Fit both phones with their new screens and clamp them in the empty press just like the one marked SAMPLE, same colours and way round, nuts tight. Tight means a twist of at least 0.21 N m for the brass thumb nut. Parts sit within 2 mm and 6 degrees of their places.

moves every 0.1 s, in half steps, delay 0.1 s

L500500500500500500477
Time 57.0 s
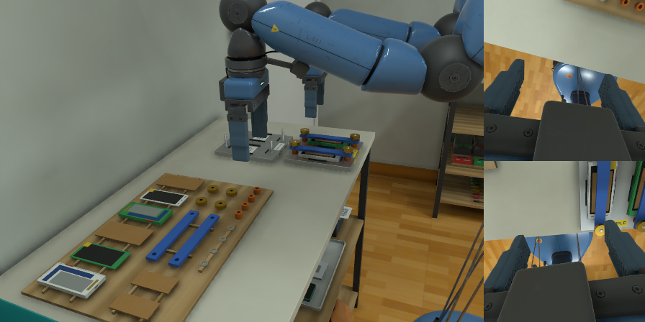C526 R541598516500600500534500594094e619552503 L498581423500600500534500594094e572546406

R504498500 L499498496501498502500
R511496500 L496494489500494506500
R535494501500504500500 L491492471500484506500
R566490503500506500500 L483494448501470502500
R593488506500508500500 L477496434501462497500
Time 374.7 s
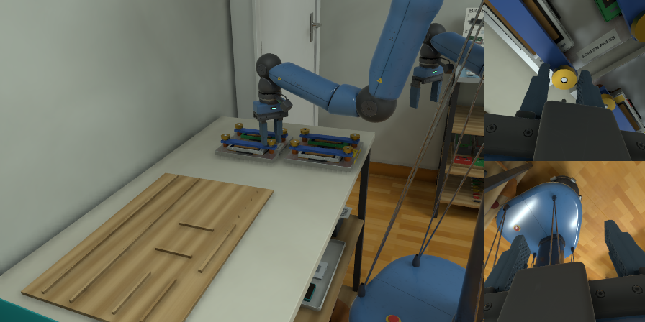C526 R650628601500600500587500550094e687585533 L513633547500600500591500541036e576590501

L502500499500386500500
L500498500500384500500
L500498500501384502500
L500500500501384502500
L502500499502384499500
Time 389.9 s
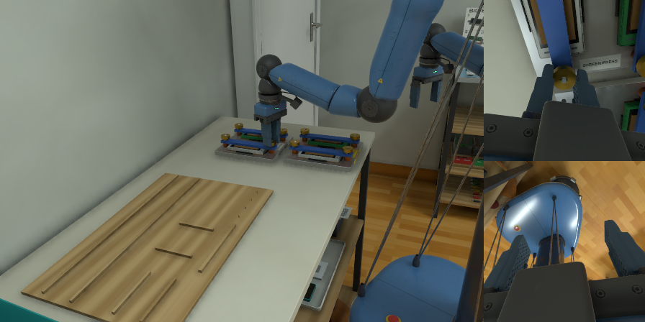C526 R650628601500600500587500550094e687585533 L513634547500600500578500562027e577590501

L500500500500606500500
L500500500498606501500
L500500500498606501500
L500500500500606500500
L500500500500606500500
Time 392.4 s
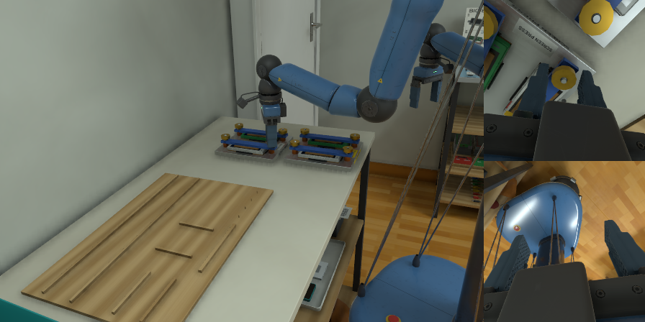C526 R650628601500600500587500550094e687585533 L513634547500600500504500400039e577590501

L502464499501500502531
L504424499510500513500
L505390496517500526500
L507386495520500529500
L507404495519500527500
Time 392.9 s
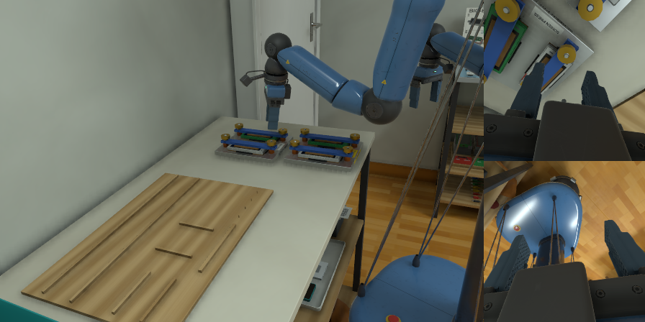C526 R649628601500600500587500550094e687585533 L514615546487599509503509400056e579591499

L505440496513500516500
L501476497505500507500
hold
hold
hold
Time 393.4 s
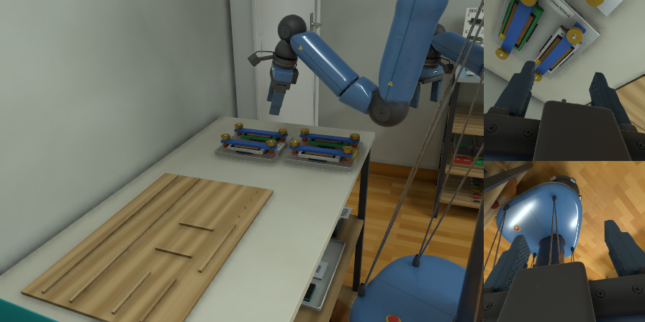C526 R650628601500600500587500550094e687585533 L514605546477596517502518402070e582592496

hold
hold
hold
hold
hold
hold
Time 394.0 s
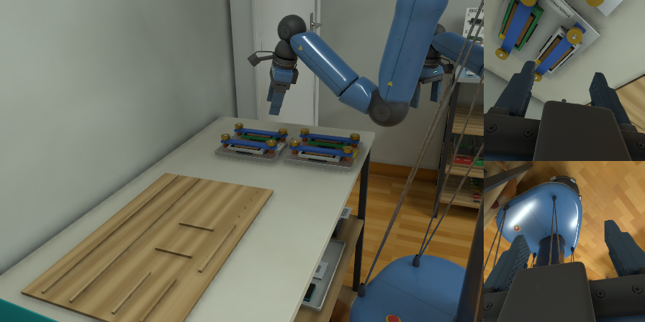C526 R650628601500600500587500550094e687585533 L514605546477596517502517402070e582592496

hold
hold
hold
hold
hold
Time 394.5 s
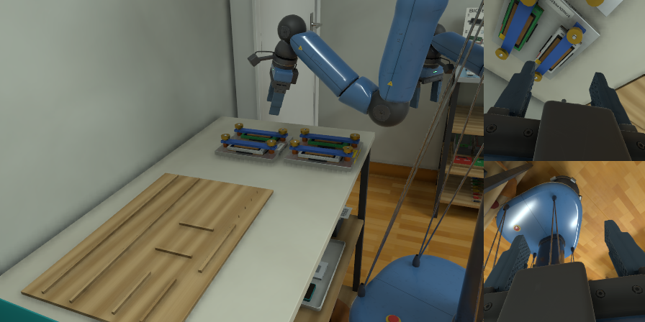C526 R650628601500600500587500550094e687585533 L515605546477596517502518402070e582592496

hold
hold
hold
hold
hold
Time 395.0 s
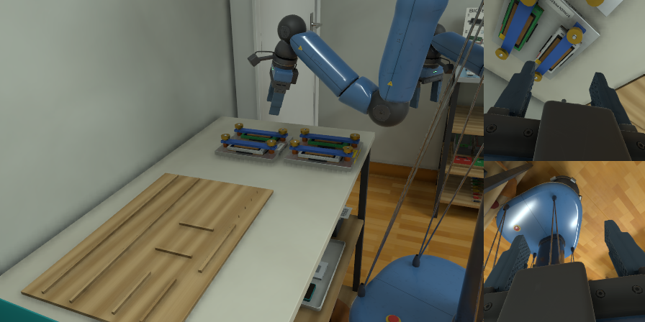C526 R650628601500600500587500550094e687585533 L514605546477596517502518402070e582592496

done
